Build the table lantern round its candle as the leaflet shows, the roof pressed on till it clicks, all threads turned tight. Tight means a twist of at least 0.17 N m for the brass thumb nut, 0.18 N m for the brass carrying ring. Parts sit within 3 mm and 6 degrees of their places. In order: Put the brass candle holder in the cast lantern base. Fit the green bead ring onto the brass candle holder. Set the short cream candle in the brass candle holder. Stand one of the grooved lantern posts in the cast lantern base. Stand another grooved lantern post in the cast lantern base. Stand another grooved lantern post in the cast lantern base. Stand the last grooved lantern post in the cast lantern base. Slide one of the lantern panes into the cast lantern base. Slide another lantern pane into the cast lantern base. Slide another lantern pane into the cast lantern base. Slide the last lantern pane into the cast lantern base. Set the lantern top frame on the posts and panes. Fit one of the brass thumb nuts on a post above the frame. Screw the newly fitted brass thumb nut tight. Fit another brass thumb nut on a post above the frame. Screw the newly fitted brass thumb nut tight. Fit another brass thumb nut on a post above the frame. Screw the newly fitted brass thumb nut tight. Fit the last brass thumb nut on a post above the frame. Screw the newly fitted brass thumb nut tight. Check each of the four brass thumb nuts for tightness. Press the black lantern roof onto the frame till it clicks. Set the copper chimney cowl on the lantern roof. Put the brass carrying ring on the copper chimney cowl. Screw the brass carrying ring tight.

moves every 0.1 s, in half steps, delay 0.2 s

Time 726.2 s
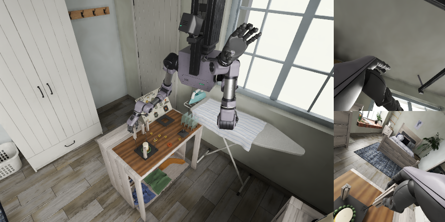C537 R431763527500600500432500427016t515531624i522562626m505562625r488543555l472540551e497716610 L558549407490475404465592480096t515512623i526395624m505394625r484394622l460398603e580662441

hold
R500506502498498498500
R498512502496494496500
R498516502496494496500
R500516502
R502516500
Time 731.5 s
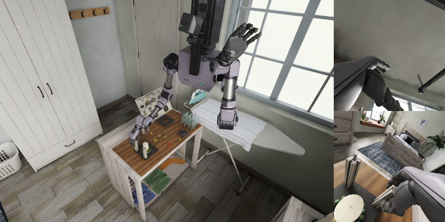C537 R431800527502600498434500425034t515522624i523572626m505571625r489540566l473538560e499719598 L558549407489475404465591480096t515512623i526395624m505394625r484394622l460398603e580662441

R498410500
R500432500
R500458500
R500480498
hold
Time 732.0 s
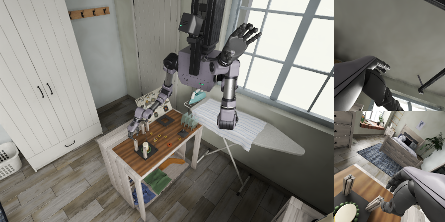C537 R431779527502600498434499425034t515522624i523572626m505571625r489540566l473538560e498717607 L558549407489475404465591480096t515512623i526395624m505394625r484394622l460398603e581662441

hold
R500500500
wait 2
B498504500
B491513500
B484523501
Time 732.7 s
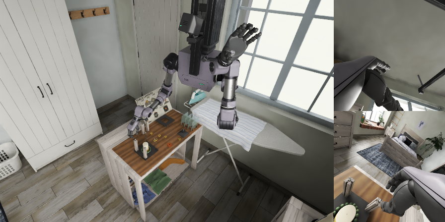C537 R431776527502600498434500425034t515522624i523572626m505571625r489540566l473538560e498717608 L558549407490475404465591480096t515512623i526395624m505394625r484394622l460398603e580662441

B481526501
B486520500
hold
hold
hold
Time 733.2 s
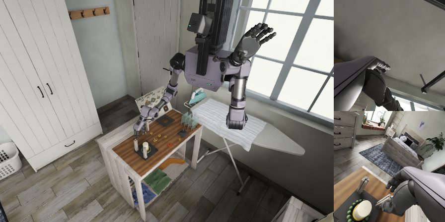C537 R444777527502600498434500425034t515522624i523572626m505571625r489540566l473538560e510717608 L571549407489475404465592480096t515512623i526395624m505394625r484394622l460398603e593662441

hold
hold
hold
R500500512
R498502526
R497504550
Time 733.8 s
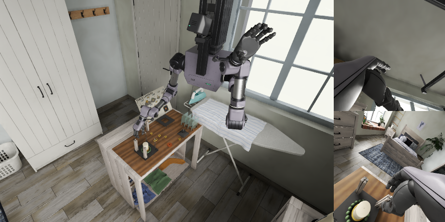C537 R443776527502600498434500425034t515522624i523572626m505571625r489540566l473538560e510717608 L570549407490475404465591480096t515512623i526395624m505394625r484394622l460398603e592662441

R497504574502502500500
R496506598
R496508612500502502500
R494508622500504502500
R494508622502504502500
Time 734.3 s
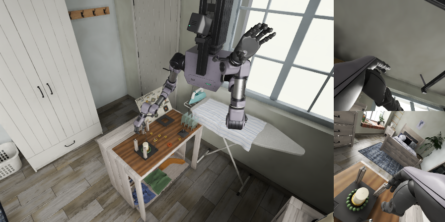C537 R442777542502600499433500425034t515522624i523572626m505571625r489540566l473538560e506709624 L570549407490475404465592480096t515512623i526395624m505394625r484394622l460398603e593662441

R494508622
R496510616502502500500
R496524596
R497538568
R501540538500502502500
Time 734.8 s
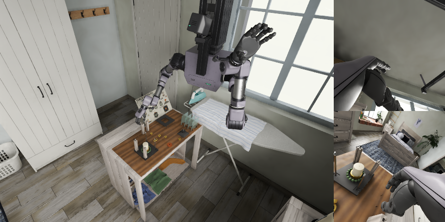C537 R440779575501600500432500427034t515522624i523572626m505571625r489540566l473538560e497687647 L570549407490475404465592480096t515512623i526395624m505394625r484394622l460398603e593662441

R500530516
R500516500
R498506498
hold
hold
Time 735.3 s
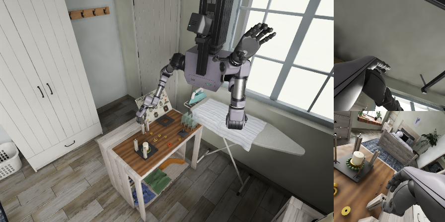C537 R440787584500600500431500428034t515522624i523572626m505571625r489540566l473538560e500688647 L570549407490475404465592480096t515512623i526395624m505394625r484394622l460398603e593662441

hold
R500510500
R500522500
R502542500
R502554500
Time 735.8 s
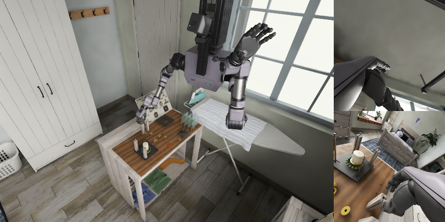C537 R440789584500600500431500428034t515522624i523572626m505571625r489540566l473538560e500689647 L570549407490475404465591480096t515512623i526395624m505394625r484394622l460398603e592662441

R502560500
R500556500
R500542500
R500524500
R500512500
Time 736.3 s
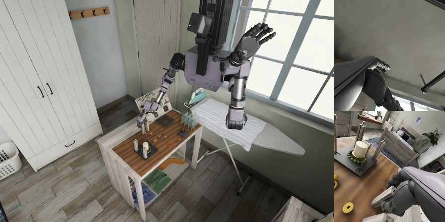C537 R440802584500600500431500428034t515522624i523572626m505571625r489540566l473538560e505699638 L570549407490475404465591480096t515512623i526395624m505394625r484394622l460398603e592662441

hold
hold
hold
Rt500503500i500495499m500497500
Rt500505500i499493499m500495500
hold
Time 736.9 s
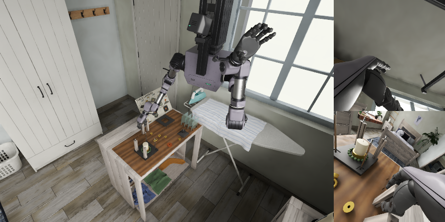C537 R440805584500600500431500428034t515522624i523571626m505571625r489540566l473538560e505701635 L570549407490475404465591480096t515512623i526395624m505394625r484394622l460398603e592662441

Rt500504500i500496500m500495500
Rt500504500i500497500m500495500
Rt500504500i500497500m500495500
Rt500504500i500496500m500495500
Rt500501500i500501500m500499500
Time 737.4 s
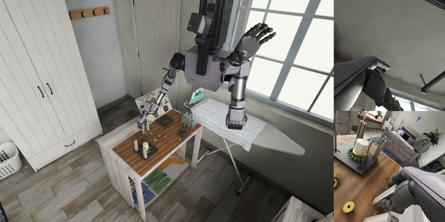C537 R440805584500600500431500428021t515528624i522564625m505564625r489540566l473538560e505701635 L570549407490475404465592480096t515512623i526395624m505394625r484394622l460398603e593662441

Rt501511497i500497499m500496498r500500499l500500499
Rt502520493i499492497m500492496r500500497l500500497
Rt502526490i499488496m500489494
Rt502523492m500489495r500500497
R498494500t502523492i499486496m500488495r500500497l500500498
